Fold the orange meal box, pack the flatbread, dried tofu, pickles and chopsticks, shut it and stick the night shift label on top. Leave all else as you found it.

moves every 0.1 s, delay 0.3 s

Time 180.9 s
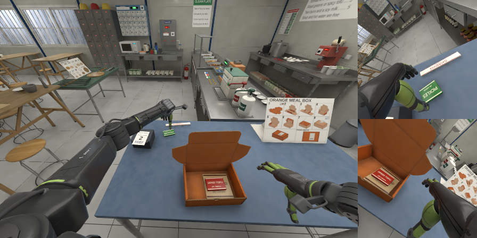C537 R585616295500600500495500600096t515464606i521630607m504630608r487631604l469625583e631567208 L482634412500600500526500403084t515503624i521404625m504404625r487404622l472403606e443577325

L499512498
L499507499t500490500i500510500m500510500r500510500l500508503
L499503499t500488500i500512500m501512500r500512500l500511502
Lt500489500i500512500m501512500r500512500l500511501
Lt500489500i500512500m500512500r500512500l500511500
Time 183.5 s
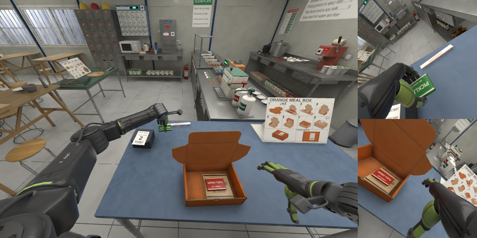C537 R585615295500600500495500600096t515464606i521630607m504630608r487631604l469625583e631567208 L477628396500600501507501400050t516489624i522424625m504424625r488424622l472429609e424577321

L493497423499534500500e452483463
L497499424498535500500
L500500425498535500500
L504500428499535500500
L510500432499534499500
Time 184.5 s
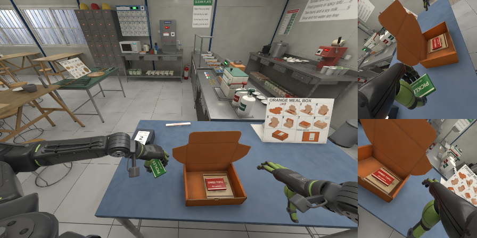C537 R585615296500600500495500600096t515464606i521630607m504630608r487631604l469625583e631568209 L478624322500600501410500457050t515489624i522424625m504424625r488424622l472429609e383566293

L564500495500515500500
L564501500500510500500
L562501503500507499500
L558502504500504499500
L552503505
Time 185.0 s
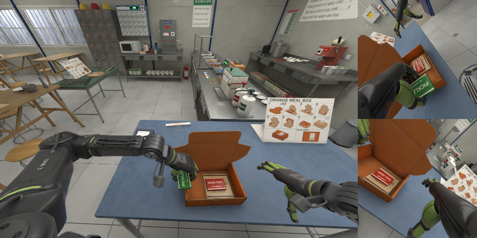C537 R585615296500600500495500600096t515464606i521630607m504630608r487631604l469625583e631568208 L509624312499600500400499493050t515489624i522424625m504424625r488424622l472429609e406577313

L542507506
L531511506
L520516504
L511521503e511508498
L504524501
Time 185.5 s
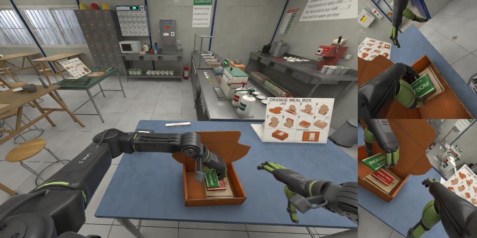C537 R585615295500600500495500600096t515464606i521630607m504630608r487631604l469625583e630568208 L537628315499600499400499498050t515489624i522424625m504424625r488424622l472429609e437583323

L501524500
L499521500
L499515500
L499510500
L499506499
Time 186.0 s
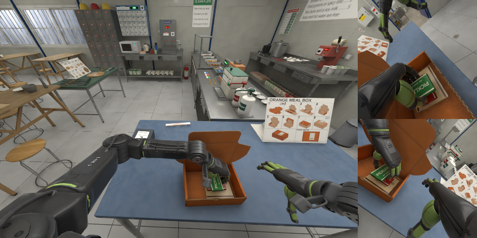C537 R585615295500600500495500600096t515464606i521630607m504630608r487631604l469625583e631568208 L542640316500600500400499498050t515489624i522424625m504424625r488424622l472429609e443588321

L499503499t500487499i499508499m501503499r500502500
Lt499500500i500501500m500501500r500501500
Lt500502500i500498500m500498500r500498500l500498500
Lt500504500i500496500m500496500r500495500l500495500
Lt500508500i500487500m500488500r500491500l500485500
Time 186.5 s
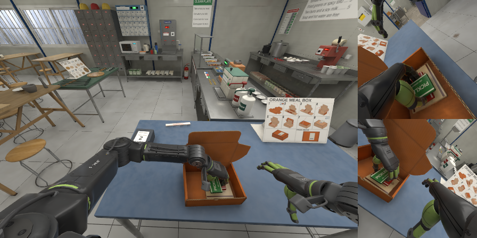C537 R585615295500600500495500600096t515464606i521630607m504630608r487631604l469625583e631568208 L542645316500600500400500498050t515489625i521424626m504424625r488424622l472429609e443591320

Lt500507500i500489500r500489500l500483499
Lt500501500i500493500m500493500
hold
hold
Li500501500
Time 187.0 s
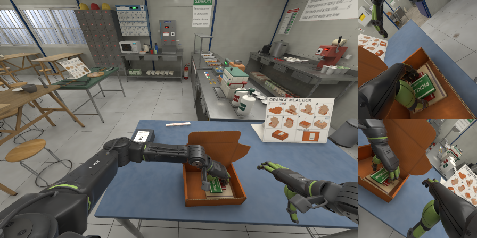C537 R585615295500600500495500600096t515464606i521630607m504630608r487631604l469625583e631568208 L542645316500600500400500498071t515498625i521412626m504413625r488414622l472412609e443591320

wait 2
L498488499
L497476499
L493470498
L488471496
L485472495
L482473495t500496500i500504500m500505500r500504500l500506501
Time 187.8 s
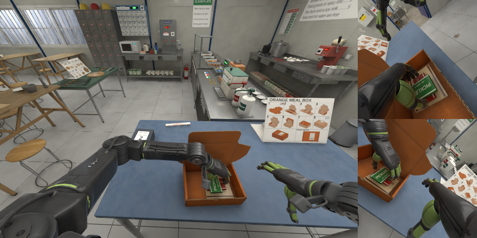C537 R585615295500600500495500600096t515464606i521630607m504630608r487631604l469625583e631568208 L542640316500600500400500498068t515495625i521412626m504412625r488411622l472410609e443589321

L467481494500499500500
L451490494500498500500t500496500i500504500m500505500r500504500e453489492
L443494494500498500500t500496500i500503500m500503500r500503500l500501500
L441495495500497500500t500498500i500501500m500501500
L439497499500492500500t500491499i500505499m500503499
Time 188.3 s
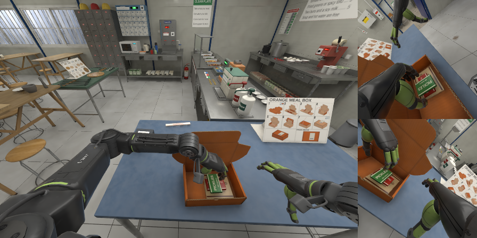C537 R585615295500600500495500600096t515464606i521630607m504630608r487631604l469625583e630568208 L532626314500600500400500497062t515492625i521415626m504415625r488414622l473415609e433582322

L438498504499487500500t500497500i500502500m500501500
L437498506499485501500t500490499i500506500m500503500
L439499510499483501500t499503500i500498500m500499500
L450499526500478500500
L461499543500473500500m500498500
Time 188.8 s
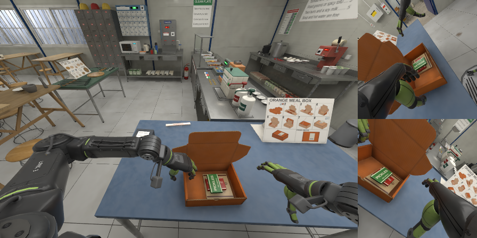C537 R585616295500600500495500600096t515464606i521630607m504630608r487631604l469625583e631568208 L500624313501600500401501484050t516485624i521420625m504419625r488417622l473416609e400576309

L466500552500471501500
L469500554499471501500t500501500
L477499553500473500500
L485499552501476500500e509504513
L490499552501477500500e515507519
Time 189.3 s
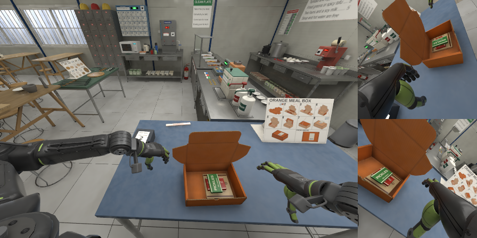C537 R585616296500600500495500600096t515464606i521630607m504630608r487631604l469625583e631568209 L474624331500600500417500443054t515487624i521418625m504418625r488417622l473416609e383567293

L491498552500477501500e518507522
L491498552500477501500
L491499552501478500500
L492499550501480500500
L493498548501483500500
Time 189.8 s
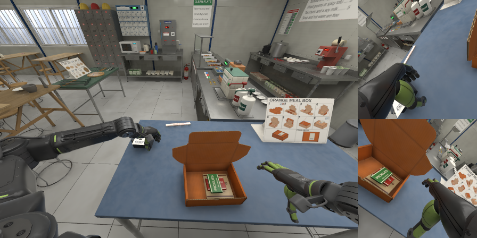C537 R585615296500600500495500600096t515464606i521630607m504630608r487631604l469625583e631568209 L465624360500600499452499412055t515488624i521418625m504418625r488417622l473416609e388568299

L493498548501484501500
L493499548501484501500
L494499548501484500500
L494499547501484500500
L494498547501484501500e544496524
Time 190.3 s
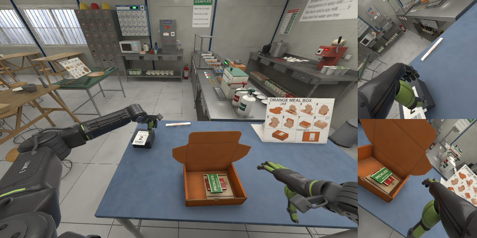C537 R585615295500600500495500600096t515464606i521630607m504630608r487631604l469625583e631568208 L460624388500600499487499401055t515488624i521418625m504418625r488417622l473416609e401572311

L495498544500485501500e549493522
L497498528501491501500e535495514
hold
hold
hold
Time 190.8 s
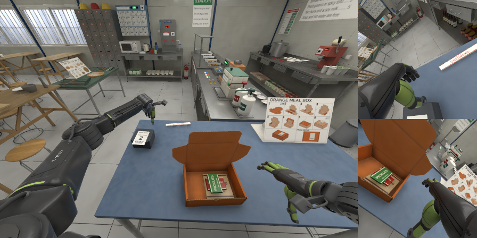C537 R585615295500600500495500600096t515464606i521630607m504630608r487631604l469625583e631567208 L456623414500600499518499402055t515488624i521418625m504418625r488417622l473416609e423572322

L500499499500500500500
hold
B503498499
B512492494
B525483487
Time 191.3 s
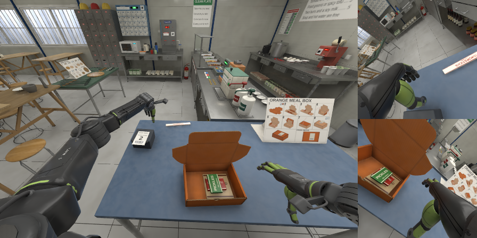C537 R585616295500600500495500600096t515464606i521630607m504630608r487631604l469625583e631567208 L455624416500600500520500402055t515488624i521418625m504418625r488417622l473416609e426572324

B535475481
B541471479
B541471479
B535476482
B523484488
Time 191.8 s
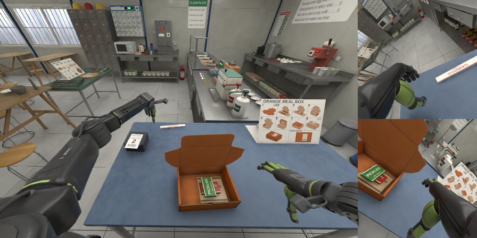C537 R586615296501600500495500600096t515464606i521630607m504630608r487631604l469625583e633568209 L457623417500600500520500402055t515488624i521418625m504418625r488417622l473416609e429572325

B509493495
hold
hold
hold
hold
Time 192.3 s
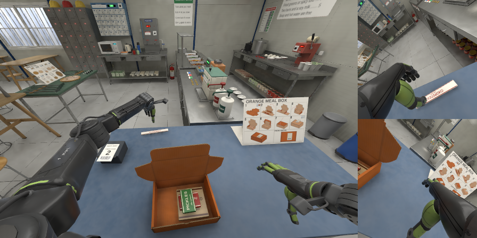C538 R584616294499600500495500600096t515464606i521630607m504630608r487631604l469625583e629567205 L454624415499600500520500402055t515488624i521418625m504418625r488417622l473416609e422571321

hold
hold
hold
hold
hold
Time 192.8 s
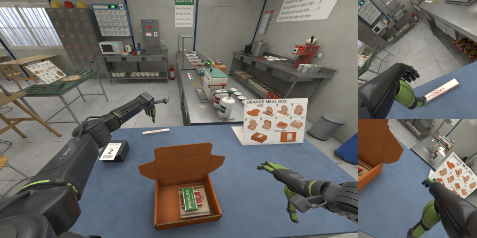C537 R585616295500600500495500600096t515464606i521630607m504630608r487631604l469625583e631568208 L456624417500600500520500402055t515488624i521418625m504418625r488417622l473416609e427572323

L502523498
L504547497
L503556497
L501551499
L500538499
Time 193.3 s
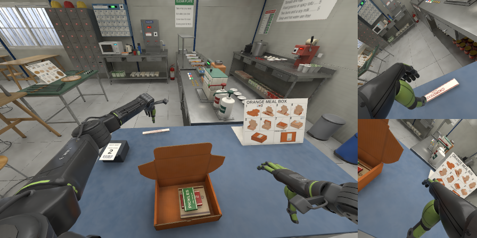C537 R585616295500600500495500600096t515464606i521630607m504630608r487631604l469625583e631567208 L456627416500600500520500402055t515488624i521418625m504418625r488417622l473416609e427573324

L500523498t500495500i500505500m500505500r500505500l500504500
L499512498
L499507498t500495500i500505500m500505500r500505500l500504500
Lt500496500i500505500m500505500r500506500l500504500
Lt500496500r500506500l500504500
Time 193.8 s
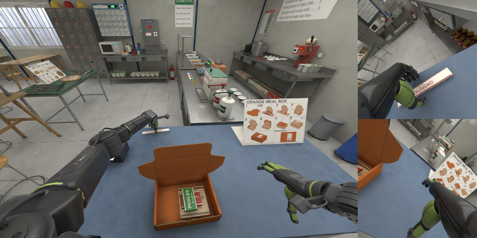C537 R585616295500600500495500600096t515464606i521630607m504630608r487631604l469625583e631567208 L457651416500600500520500402053t515487624i521419625m504419625r488418622l473417609e435583322

Li500505500m500505500r500506500l500504500
L499502499t501496500i500505500m500505500r500506500l500504500
Lt501495500r500506500l500504500
Li500505500m500504500r500506500l500504500
Lt500495500i500505500m500504500r500506500l500505500
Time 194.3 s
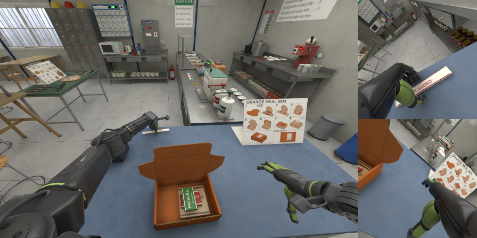C537 R585616295500600500495500600096t515464606i521630607m504630608r487631604l469625583e631568208 L457652416500600500520500402042t514483624i521426625m504427625r488428622l473423609e436584322

Lt500494500i500505500m500504500r500506500l500505500
Li500505500m500504500r500506499l500505500
Lt500494500i500505500m500504500r500506499l500505500
Lt501493500i500505500m500504500r500506500l500505500
L498503499500500500500t501497500i500506500m500505500r500501500l500505500
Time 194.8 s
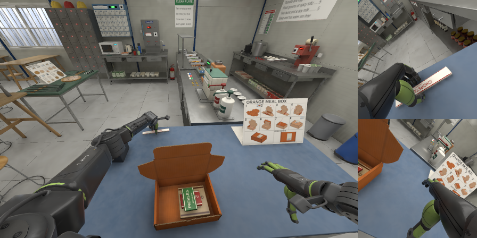C537 R585616296500600500495500600096t515464606i521630607m504630608r487631604l469625583e631568208 L457652416500600500520500402031t515479625i521431625m504434625r488437622l473430609e436584322

Li500506500m500505500r500499500l500505500
Li500506500m500505500l500506500
Lt501490498i500503499m500500499r500501500
L499503498t501480496i499506498m500501499r500502499
Lt502472492i499509496m500503498r500503499
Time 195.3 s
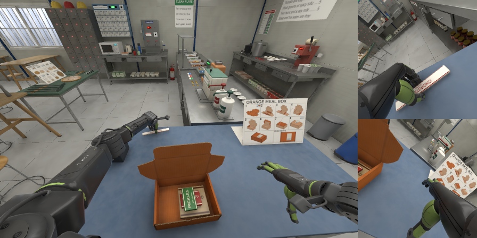C537 R585616296500600500495500600096t515464606i521630607m504630608r487631604l469625583e631568209 L457652416500600500519500402024t515478625i521439626m504440625r487441622l473438609e437584323

Lt502473492i499512496m500506498r500503499
Lt502473492i499514495m500508497l500501500
Lt502474492r501504499
hold
hold
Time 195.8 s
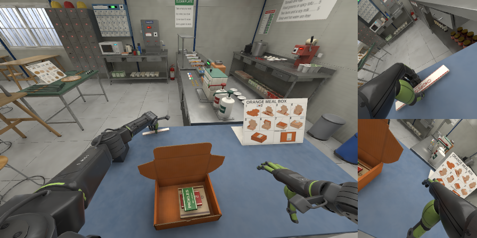C537 R585616296500600500495500600096t515464606i521630607m504630608r487631604l469625583e631568208 L457652416500600501519500402020t515474625i520439626m504440625r487441622l473443609e436584322

L498497498
L498490497
L498478496
L500468493500502500500e478486500
L504465489500506500500
L509465487500510500500
L511465486500513499500
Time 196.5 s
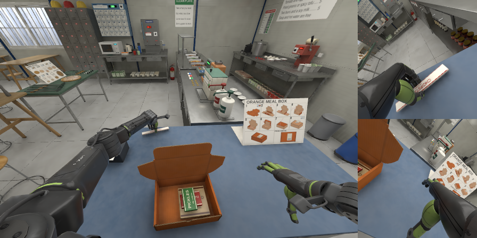C537 R585616295500600500495500600096t515464606i521630607m504630608r487631604l469625583e631567208 L456648415500600500520500402020t515474625i520439626m504440625r488442622l473444609e432583321

L510465487500513499500
L510465487499513500500
L510468487499512500500t500474492
L506480492500507500500
L501493497
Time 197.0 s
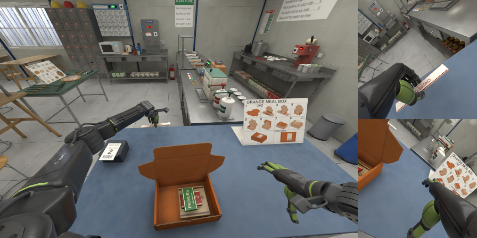C537 R585616295500600500495500600096t515464606i521630607m504630608r487631604l469625583e631567208 L461630409500600501502501400020t515474625i520439626m504440625r488442622l473444609e419576320

hold
hold
L500499499
hold
hold
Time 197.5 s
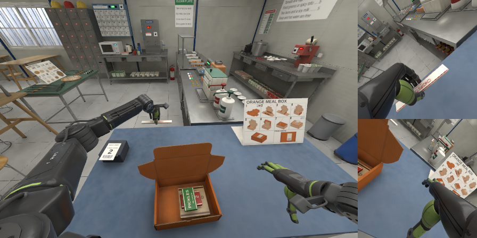C537 R585616295500600500495500600096t515464606i521630607m504630608r487631604l469625583e631567208 L464621406500600500491500400020t515474625i520439626m504440625r488442622l473444609e416573320

L501499499
hold
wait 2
B497498504
B489492515
B478484531
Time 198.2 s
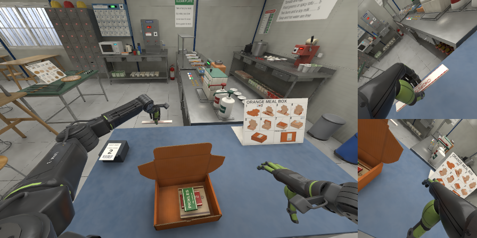C537 R585616295500600500495500600096t515464606i521630607m504630608r487631604l469625583e631567208 L464621406500600500491500400020t515474625i520439626m504440625r488442622l473444609e417573320

Lt499474492i500515495r500503499 B468476547
L501494493 B460469558
B455465565
B453463568
B455464567
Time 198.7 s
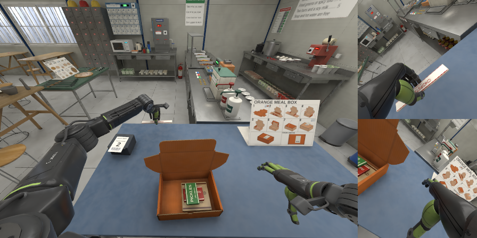C538 R585615294500600500495500600096t515464606i521630607m504630608r487631604l469625583e632567205 L464622404500600500491500400020t515474625i520439626m504440625r488442622l473444609e417573317

B459468561
B466474551
B475481537
B486489521
hold
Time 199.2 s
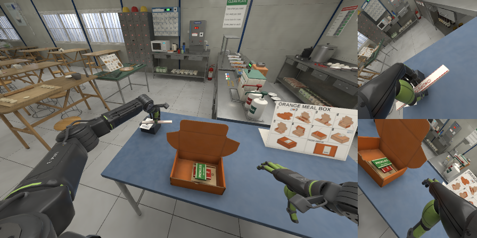C537 R585615296500600500495500600096t515464606i521630607m504630608r487631604l469625583e631568210 L464621406500600500491500400020t514474625i521439626m504440625r487442622l473444609e417573321

hold
hold
hold
hold
hold
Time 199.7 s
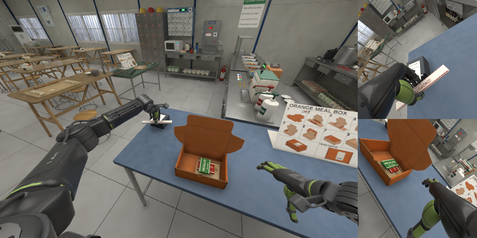C537 R585616296500600500495500600096t515464606i521630607m504630608r487631604l469625583e631568209 L464621406500600500491500400020t514474625i521439626m504440625r487442622l473444609e417573320

hold
hold
hold
hold
L496499480500506500500
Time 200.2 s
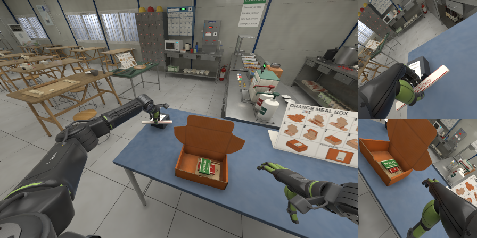C537 R585615295500600500495500600096t515464606i521630607m504630608r487631604l469625583e631567208 L464621406500600500491500400020t514474625i521439626m504440625r487442622l473444609e416573320

L492500461500511500500
L489501454500513500500t500475492i500514495m501509496
L490501455500514500500
L491501456500514500500
L494501457499513500500
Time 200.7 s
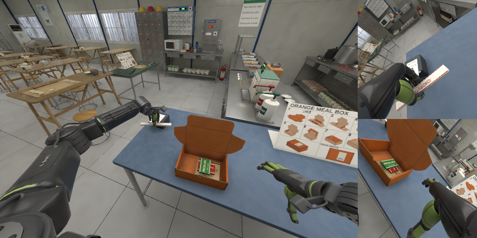C537 R585616295500600500495500600096t515464606i521630607m504630608r487631604l469625583e631567208 L463622398500600500483500402020t514474625i521439626m504440625r487442622l473444609e408573315

L506501459499511499500
L520501462499509499500e491496492
L526501463499508500500
L527501464500508500500
L527502464500508500500
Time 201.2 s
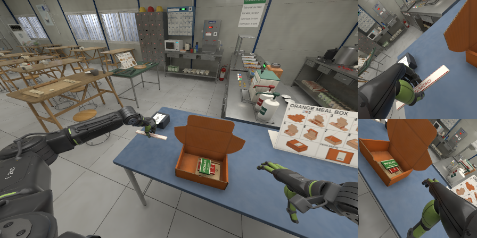C537 R585616295500600500495500600096t515464606i521630607m504630608r487631604l469625583e631568208 L461623375500600501460500408020t514475625i522439626m504440625r487442622l473444609e393572303

L528501466500508500500
L536500473500507500500
L545501480499506500500
L551501483499505500500
L551501484500505500500e538512524
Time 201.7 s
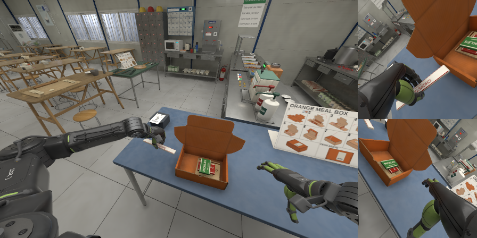C537 R585616296500600500495500600096t515464606i521630607m504630608r487631604l469625583e631568208 L476624356500600501446500416020t514475625i522439626m504440625r487442622l473444609e393573303

L550501484500505500500
L549501484500505500500t501475492
L548503486501505500500
L547505490501504499500
L547506491500503499500
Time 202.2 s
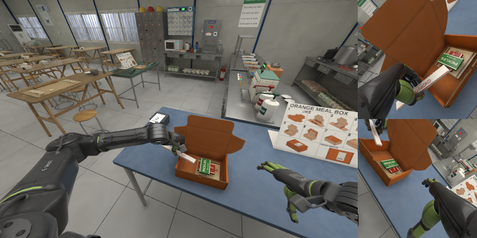C537 R585616295500600500495500600096t515464606i521630607m504630608r487631604l469625583e631568208 L502625346500600500438499422020t514475625i522439626m504440625r487442622l473444609e411580315

L545509491500503500500e543507508
L534518494
L521528497
L508526498
L501517499
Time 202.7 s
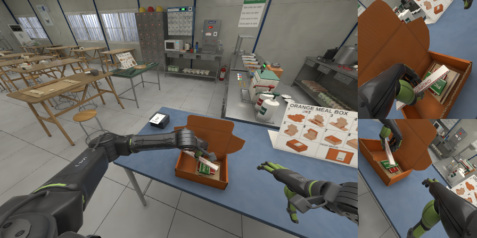C537 R585616295500600500495500600096t515464606i521630607m504630608r487631604l469625583e631568208 L528629340499600500432499427020t514475625i522439626m504440625r487442622l473444609e436586321

L498510500
L498506499
L499502500
hold
hold
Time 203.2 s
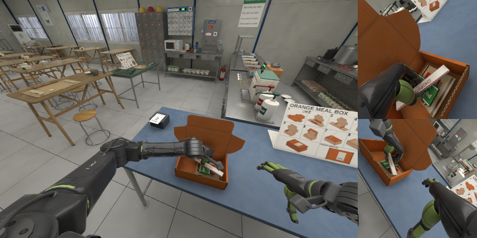C537 R585616295500600500495500600096t515464606i521630607m504630608r487631604l469625583e631568208 L534640339500600500432500427020t514475625i522439626m504440625r487442622l473444609e441592319

hold
hold
hold
L498499500
L497499500t502475493r500504498
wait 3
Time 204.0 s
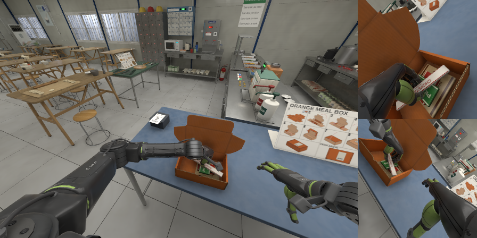C537 R585616295500600500495500600096t515464606i521630607m504630608r487631604l469625583e631568208 L534641340500600500432500427020t514475625i522439626m504440625r487442622l473444609e441592319

Lt500487497i499507498m500504498r500501500
Lt500500499i499500500m500501500r500499500
Lt500502500i500498500m500498500r500497500l500498500
Lt500504500i501496500m500496500r500495500l500495500
Lt500508499i501488499m500492499r500488500l500487500
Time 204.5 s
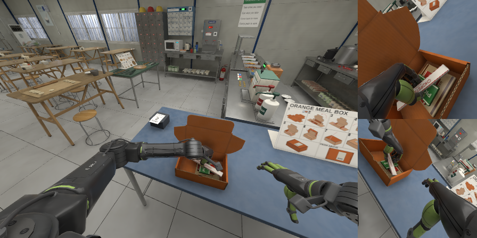C537 R585616295500600500495500600096t515464606i521630607m504630608r487631604l469625583e631568208 L534641340500600500432500427021t515475625i521439626m504440625r487443621l473444609e440592319

Lt500510499i500486499m500486499r500484501l500481500
Lt500504500i499490500m500488500l499485500
Lt500499500l500491500
hold
hold
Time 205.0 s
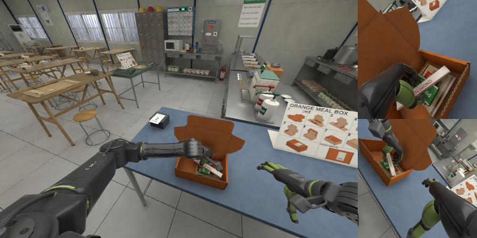C537 R585616295500600500495500600096t515464606i521630607m504630608r487631604l469625583e631568208 L534641340500600500432500427043t515485624i522426625m504428625r487428622l473427610e440592319

L499492499t500499500
L499481499
L499472499r501499500
L498468499e501483508
R490497505503501499500 L485473501502500498500t500512500i500489500m500488500r500487500l500489499
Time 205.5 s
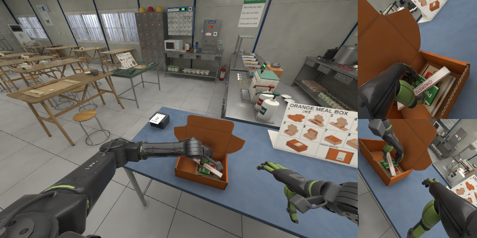C537 R585616295500600500495500600096t515464606i521630607m504630608r487631604l469625583e631568208 L534639340500600500432500427044t515483624i521424626m504424625r487425622l473422610e440592319

R473492516509503499500 L460487504505500495500t500524500i500477500m500480501r500481501l500482497
R460488525514505499500 L442499506507500493500t500530497i500467495m500467497r500472498l499472490
R455487528516505498500 L437501507508500492500t500531492i500468489m500466490r500469491l499471483
R457487528516505498500 L439501506508500492500t501529486i500471483m500467483r500466483l498475480e433491469
R459487528516506499500 L441501506509499492500t500523485m500479486e437485464
